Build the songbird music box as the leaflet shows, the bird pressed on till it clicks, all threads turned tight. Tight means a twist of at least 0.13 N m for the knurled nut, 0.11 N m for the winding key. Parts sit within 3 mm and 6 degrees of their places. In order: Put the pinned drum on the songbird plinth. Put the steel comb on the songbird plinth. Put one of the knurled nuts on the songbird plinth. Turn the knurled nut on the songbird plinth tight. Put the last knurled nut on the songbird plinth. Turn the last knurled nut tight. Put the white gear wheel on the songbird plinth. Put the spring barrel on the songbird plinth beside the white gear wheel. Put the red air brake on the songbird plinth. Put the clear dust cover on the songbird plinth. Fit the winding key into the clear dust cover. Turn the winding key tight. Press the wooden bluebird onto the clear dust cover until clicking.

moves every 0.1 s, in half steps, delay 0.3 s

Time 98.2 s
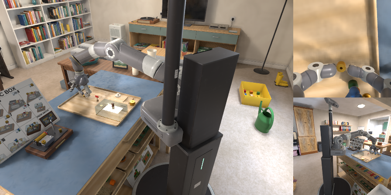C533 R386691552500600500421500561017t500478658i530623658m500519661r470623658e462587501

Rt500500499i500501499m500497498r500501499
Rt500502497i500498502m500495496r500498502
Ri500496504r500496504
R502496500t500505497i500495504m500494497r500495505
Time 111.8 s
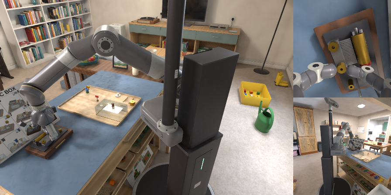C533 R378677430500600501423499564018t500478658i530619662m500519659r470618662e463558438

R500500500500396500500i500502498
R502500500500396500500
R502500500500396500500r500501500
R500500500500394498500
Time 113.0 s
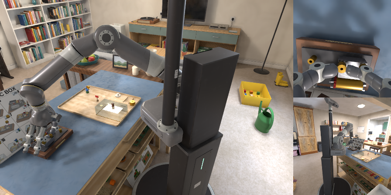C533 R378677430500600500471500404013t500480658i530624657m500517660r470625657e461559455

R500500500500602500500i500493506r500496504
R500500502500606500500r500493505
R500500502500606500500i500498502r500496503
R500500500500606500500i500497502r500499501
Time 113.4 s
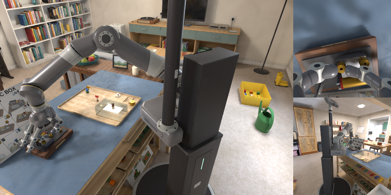C533 R378677430500600501433500426012t500480657i530622660m500515659r470622660e461559452

R500500500500604502500r500504497
R500500502500604502500
R500502502500604500500i500497502
R500502502500598500500t500502500i500498501m500497499
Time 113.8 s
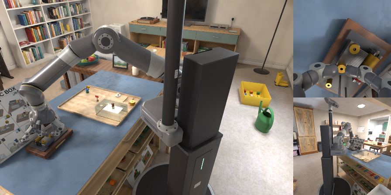C533 R378677430501600500400501498011t500481657i530617663m500515659r470614666e462558446

R500502500500562500500t500501500i500500501m500499500r500499501
R500502500500522500500t500499500i500502499m500501500
Rt500497500i500502499m500502500
R500502500500490500500m500503500
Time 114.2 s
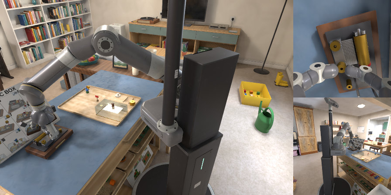C533 R378677430500600500425500566011t500481657i530614666m500515659r470618663e463558439

R500502500500452500500
R500500500500412500500
R500498500500396500500i500503497m500501500r500503498
R500498500500394500500i500506495m500501500r500505496
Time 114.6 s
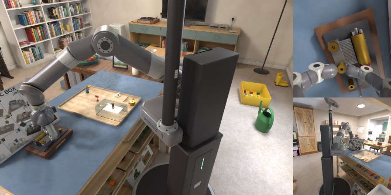C533 R378677430501600500423500564016t500479657i530616664m500518659r470617664e463558439

R502500500500394500500i500506495r500505495
R502500500500396500500t500500501i500506495r500505495e497502523
R500498498500396500500m500501501r500504496
R500498498500394500500
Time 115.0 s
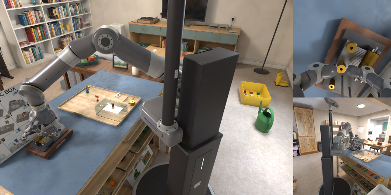C533 R378677430500600500400500491018t500478657i530619661m500519659r470620662e462558445

R500500502500396500500i500502498
R502500502500404498500t500504500m500496500r500501499
R502500500500440498500t500505500m500495500
R500500498500478500500t500505500m500495500
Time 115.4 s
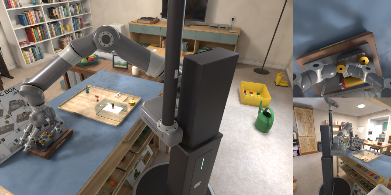C533 R378677430500600501438500421019t500478658i530623658m500520660r470624657e461559451

Rt500499500m500499500
R500502498500510500500t500502498i500498502m500495497r500498502
R500502500500548500500i500494505r500496504
R500502500500586500500t500504498i500493506r500495504
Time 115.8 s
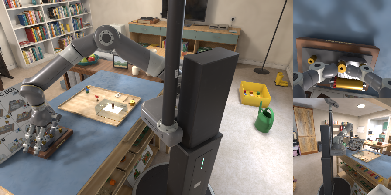C533 R378677430500600500472500404013t500480659i530625657m500517661r470624657e461560455

R500500500500604500500i500492506r500493506
R500500500500606500500i500494505m500497499r500493505
R500502500500604500500r500495504
R500502500500604500500
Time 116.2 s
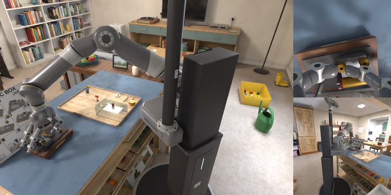C533 R378677430500600500433500426012t500480657i530619661m500515659r470620660e461559452

R500502500500606502500
R500502500500606502500
R500502500500604500500i500499500r500499501
R500502500500598500500t500502499
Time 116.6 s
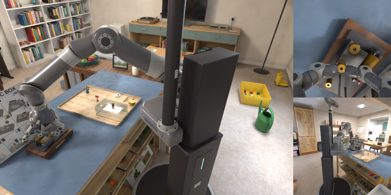C533 R378677430501600500400501498011t500481657i530615665m500515659r470615665e462558446

R500502500500562500500t500501500m500499500
Rt500499500i500501500m500501500r500500499
Rt500497500i500501500m500502500r500501499
R500502500500490500500m500503500r500501499
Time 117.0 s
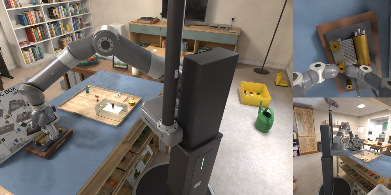C533 R378677430500600500425500566011t500481657i530613666m500515659r470614666e463558439

R502502500500454500500
R500500500500414500500
R500498502500396500500
R500498500500394500500i500501499
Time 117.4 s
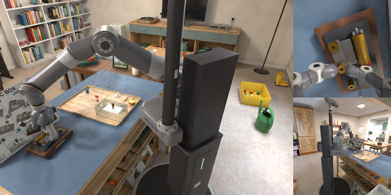C533 R378677430500600500423500564015t500479657i530615665m500518659r470615665e463558439

R500498500500394500500i500505496m500501500r500505496
R500500500500396500500t500500501i500508494r500507494
R502500500500396500500i500508494r500508494
R502500500500394500500t500500501i500506495m500501501r500506495
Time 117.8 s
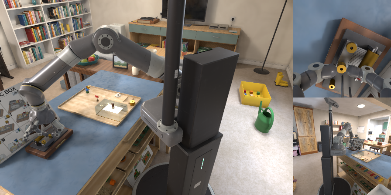C533 R378677430500600500400500491017t500478657i530615665m500519659r470615665e462558445

R500500500500396500500
R500500500500404500500t500504500i500502498m500497500r500502499
R500500500500440500500t500505500m500495500
R502500500500478498500t500505500m500495500
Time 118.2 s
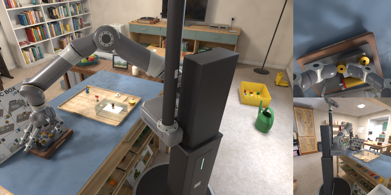C533 R378677430500600500438500421018t500478658i530623658m500520660r470623658e461559452

Rt500499500m500499500
R500500498500500500500t500502498i500501499m500496497r500498502
Ri500499501r500494505
Rt500504498i500498502m500495498r500493506
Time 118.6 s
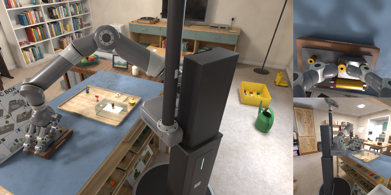C533 R378677430500600500472500404013t500480659i530623659m500517661r470625657e461560456

R500500500500508500500i500497502m500496499r500493506
R500500500500546500500r500494505e501496480
R500502500500586500500i500498501
R500502500500604500500i500495503r500498501
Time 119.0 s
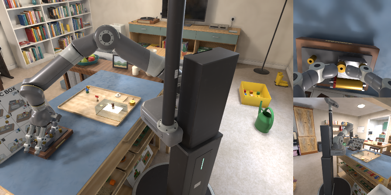C533 R378677430500600500471500404013t500480658i530621660m500516659r470619661e461560455

R500502500500606500500
R500502500500606500500i500496503r500499500
R500502500500606500500
R500502500500606500500
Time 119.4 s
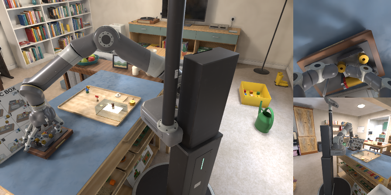C533 R378677430500600500419500441012t500480658i530616664m500516659r470614665e461559450

R500502500500606500500
R500502500502604500500
R502502500502598500500t500502499m500497499
R502502500500562502500t500501500m500499500
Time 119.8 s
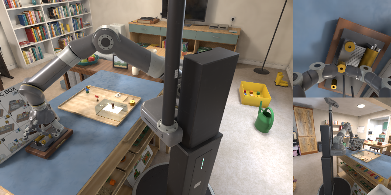C533 R378677430500600500402500518012t500480658i530614665m500516659r470614665e462558444

Rt500499500m500501500
Rt500497500m500502500
R500502500500490498500m500502500
R500502500500454500500
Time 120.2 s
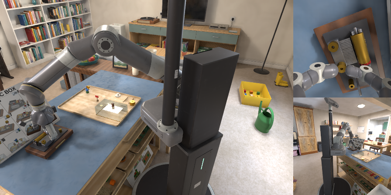C533 R378677430500600500428500569012t500481657i530614666m500516660r470614665e463558438

R500500500500414500500m500501500
R500498500500396500500
R500498500500394500500i500504497m500501500r500504498
R500500500500396500500i500507495m500501500r500507495
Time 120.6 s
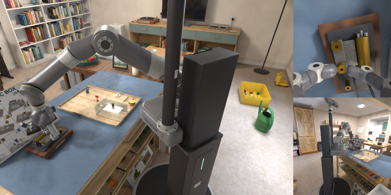C533 R378677430500600500413500550017t500478657i530614666m500518660r470614665e463558440

R500500500500396500500i500509493r500508494
R500500500500396500500i500507494r500505495
R502500500500396500500i500505496r500503497
R502500500500394500500r500505496
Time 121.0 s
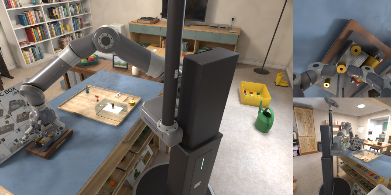C533 R378677430500600500404500471018t500478657i530618662m500519660r470619662e462558447

R500498500500402500500t500504500m500496500r500506495
R500500500500440500500t500505500
R502500500500478498500m500496500
R502500500500498498500t500499500m500495500
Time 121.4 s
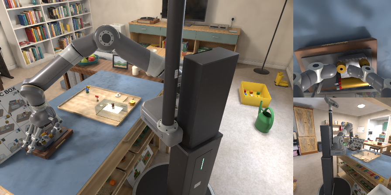C533 R378677430500600500454500411018t500478657i530625657m500519660r470619662e461559453

R500500498500510500500t500500499m500498499
R500500500500548500500t500501499i500498502m500496498r500498502
R500502502500586500500t500504499i500496503m500496498r500496503
R500502500502604500500i500495504r500495504
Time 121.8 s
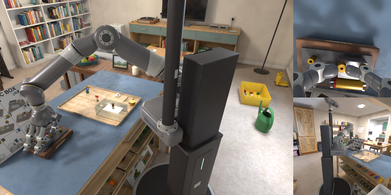C533 R378677430500600500470500404012t500480658i530624657m500516660r470624657e461560456

R500500500502606500500r500496503
R500502500500604500500t500503499i500494504r500494504
R500502502500604502500i500494504r500494504
R500502502500606502500i500495504r500495504
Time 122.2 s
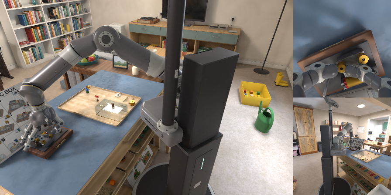C533 R378677430500600501419501441011t500481657i530620661m500515660r470620661e461559451

R500502502500606500500e505498463
R500502502500604500500
R500502500500598500500t500502499m500497498
R502502500500560500500t500501500m500499500r500500499
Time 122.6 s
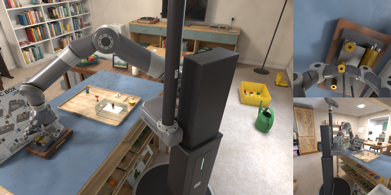C533 R378677430500600500402500518011t500481657i530615665m500515660r470614665e462558445

R502502500500522500500t500499500i500501499m500501500r500501499
Rt500497500m500502500r500501499
R500502500500490500500t500496500m500503500
R500500500500450500500t500497500
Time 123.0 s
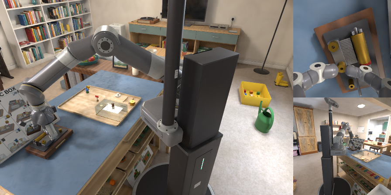C533 R378677430500600500428500569012t500481657i530614666m500516660r470613666e463558438

R500500500500412500500t500499500
R500498500500396500500i500502498m500502500r500502498
R500498500500394500500i500506496r500506496
R500498500500396500500i500507494r500508494
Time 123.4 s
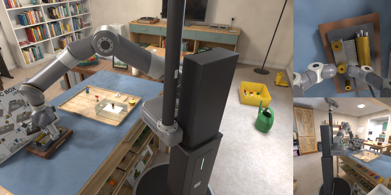C533 R378677430501600500413500549018t500478657i530615665m500518660r470614665e463558439

R500500500500396500500i500507495r500507495
R500500500500396500500i500503497r500504496
R502500500500396500500i500505496
R502500500500394500500
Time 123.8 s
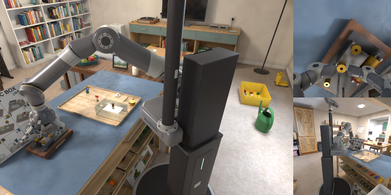C533 R378677430500600500404500471019t500478657i530621660m500520660r470621660e462558446

R502500500500402500500t500504500m500496500r500503497
R500500500500440498500t500505500m500495500
R500500500500480498500
Rt500499500m500495500
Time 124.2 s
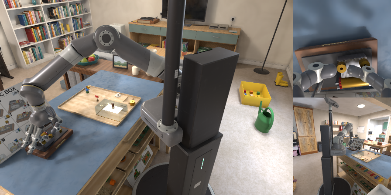C533 R378677430500600500455500411019t500478657i530624658m500520660r470619662e461559453

R500500498500510500500t500501499i500498501m500496498r500504497
R500502498500546500500i500496503m500496497r500501499
R500502500500586502500t500504498i500494505m500495497r500499500
R500500500500604502500t500504499i500494505m500496499r500497502
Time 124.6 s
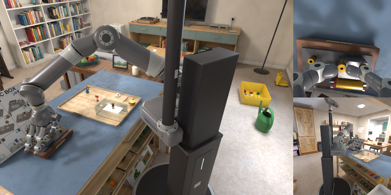C533 R378677430500600500470500405013t500480658i530625657m500516661r470620661e461560455

R500500502500606500500i500495504r500495504
R500502502500606500500i500495504m500497499r500495504
R500502500500604500500i500496503r500495504
R500502500500604500500
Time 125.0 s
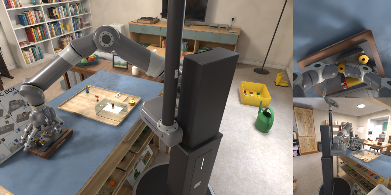C533 R378677430500600500419500441011t500481657i530618662m500515659r470619661e461559451

R500502500500606500500
R502502500500606502500
R502502500500598502500t500502499m500498499
R500502500500560500500t500501500m500499500
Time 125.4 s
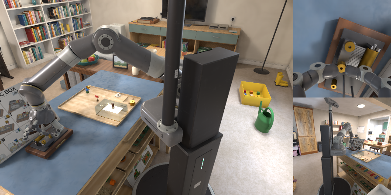C533 R378677430501600500402500518011t500481657i530614665m500515659r470614665e462558445

R500502500500522500500t500499500m500501500
Rt500497500m500502500
Rt500496500m500503500
hold
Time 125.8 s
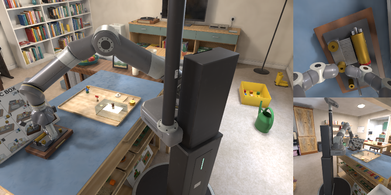C533 R378677430500600500428500569011t500481657i530614665m500515659r470614665e463558439

Rt500499500
Ri500504497m500502500r500504497
R500498500500498500500i500507495r500507494
R500500500500490500500i500509493m500501501r500508493
R500500500500454500500r500507494
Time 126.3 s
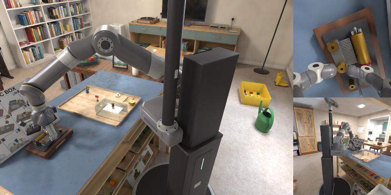C533 R378677430500600500428500569017t500478657i530614665m500518659r470614665e463558439

R500500500500414500500t500500501i500504497
R500498500500396500500r500503498
R500498500500396500500i500501499
R502500500500396498500i500501499e495504523
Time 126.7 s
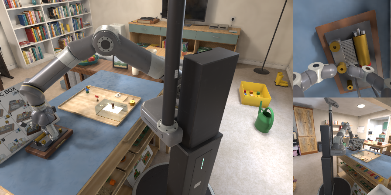C533 R378677430500600500418500557018t500478657i530622659m500520660r470621659e463558440

R502500500500396498500
R500500498500396500500i500503497
R500500500500394500500
R502500500500396500500
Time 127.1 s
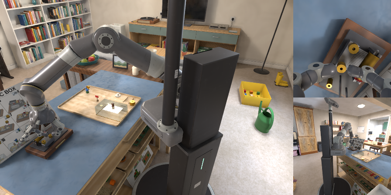C533 R378677430500600500402500481018t500478658i530622659m500520660r470625657e462558447

R502500500500404500500t500504500i500502498m500496500
R502500500500440500500t500505500m500495500
R500500500500478500500m500495500
Rt500500499m500499499
